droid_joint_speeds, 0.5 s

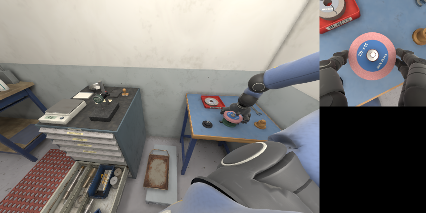R joints 23 127 -62 131 -41 -21 -99, 330 -817 75, 20 -43 -88, -91 -42 1, 121, tips 0 -74 177, 15 70 179, -15 70 178. Torso joints 652. Base. Head -32 38. Camera 125 -54 629, 67 -41 -62, -52 -85 0

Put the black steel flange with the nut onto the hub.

[0.02, 0.12, 0.08, 0.04, -0.05, 0.12, 0.03, 0.12, 0.000, -0.008, 0.000, 0.000, 0.013, 0.000, 0.000, 0.013, 0.000, 0.000, 0.000, 0.000, 0.000, 0.00, 0.00]
